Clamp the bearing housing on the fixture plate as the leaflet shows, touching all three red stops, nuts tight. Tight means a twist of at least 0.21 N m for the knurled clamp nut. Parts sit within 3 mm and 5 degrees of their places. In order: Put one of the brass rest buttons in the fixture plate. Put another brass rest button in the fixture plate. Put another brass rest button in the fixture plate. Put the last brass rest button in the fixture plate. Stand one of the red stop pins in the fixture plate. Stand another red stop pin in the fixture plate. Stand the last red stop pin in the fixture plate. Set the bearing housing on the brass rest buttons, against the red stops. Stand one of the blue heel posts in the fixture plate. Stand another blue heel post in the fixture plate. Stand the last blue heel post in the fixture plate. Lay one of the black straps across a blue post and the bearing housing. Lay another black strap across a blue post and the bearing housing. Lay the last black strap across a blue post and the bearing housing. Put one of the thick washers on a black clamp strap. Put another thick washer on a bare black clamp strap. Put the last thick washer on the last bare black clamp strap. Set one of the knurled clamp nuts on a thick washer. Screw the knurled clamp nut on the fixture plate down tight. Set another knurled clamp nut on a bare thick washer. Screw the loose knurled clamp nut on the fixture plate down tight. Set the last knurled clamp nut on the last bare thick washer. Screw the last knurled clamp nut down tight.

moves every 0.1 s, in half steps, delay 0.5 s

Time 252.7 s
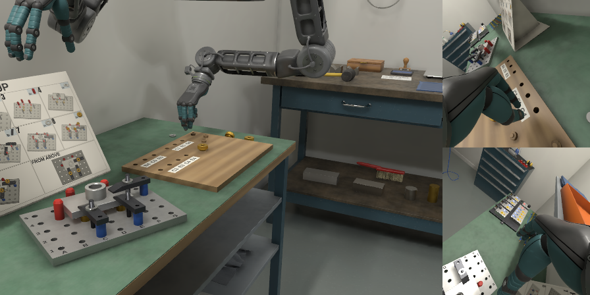C519 R424526462500600500463500407096t515488623i521606624m504606625r487607622e403518561 L476600601500600500550500586000t515462625i516445626m507456574r490460566e572544585

Lt500524503i497463502m500500501
Lt500545501i498458500r500500501
Lt501538499i500463496
Lt500528496i501479495
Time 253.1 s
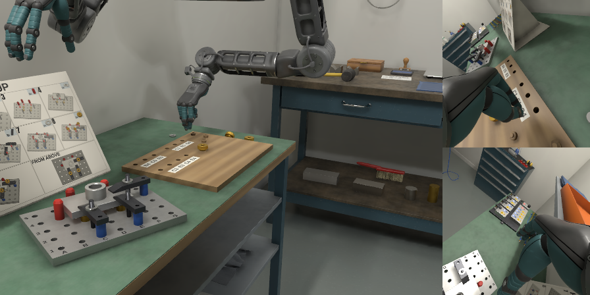C519 R424526462500600500463500407096t515488623i521606624m504606625r487607622e403518561 L476600601500600500550500586000t515459624i517448626m507456574r490460565e572544585

Lt500515496i501489497
hold
hold
L490504517500504500500t500497501i500502501
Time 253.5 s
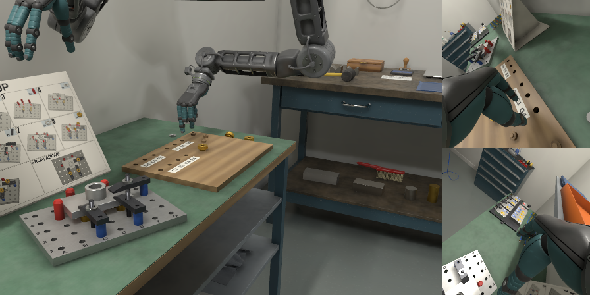C519 R424526462500600500463500407096t515488623i521606624m504606625r487607622e403518561 L475600601500600500550500586031t515482627i514416628m507456574r490460565e572544585

L480506537500508500500t500485501i500512502
L466510564500514500500t500483499
L459514581500518500500t500487497i500513499
L455516590500520500500t500491491i500511491
